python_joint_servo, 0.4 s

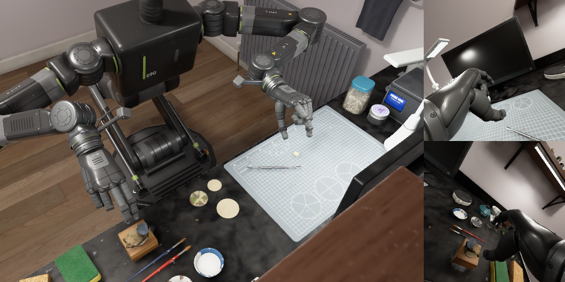R joints 79 80 -43 130 -130 68 -128, 547 -336 149, 41 -5 -91, 91 -2 41, 66, tips 15 6 124, 24 87 125, 6 87 125, -10 41 66, -22 39 59. L joints 104 53 -89 130 7 -72 101, 604 133 135, 67 -23 -70, -74 -12 -67, 47, tips 15 -4 124, 15 -89 124, 6 -44 74, -10 -40 66, -21 -39 60. Torso joints 100. Camera 972 -411 794, -54 39 -74, 59 81 0
right.servo_j([1.377, 1.397, -0.752, 2.265, -2.274, 1.189, -2.228])
right.gripper.move(0.066)
right.move_thumb(0.015, 0.006, 0.124)
right.move_index(0.024, 0.087, 0.125)
right.move_middle(0.006, 0.087, 0.125)
right.move_ring(-0.010, 0.041, 0.066)
right.move_little(-0.022, 0.039, 0.059)
left.servo_j([1.815, 0.917, -1.553, 2.276, 0.114, -1.252, 1.770])
left.gripper.move(0.047)
left.move_thumb(0.015, -0.004, 0.124)
left.move_index(0.015, -0.089, 0.124)
left.move_middle(0.006, -0.044, 0.074)
left.move_ring(-0.010, -0.040, 0.066)
left.move_little(-0.021, -0.039, 0.060)
torso.move(0.100)

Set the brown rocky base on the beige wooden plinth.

right.servo_j([1.340, 1.463, -0.745, 2.381, -2.454, 1.149, -2.110])
right.gripper.move(0.067)
right.move_thumb(0.015, 0.005, 0.125)
right.move_middle(0.006, 0.088, 0.125)
left.servo_j([1.815, 0.916, -1.553, 2.275, 0.115, -1.252, 1.769])
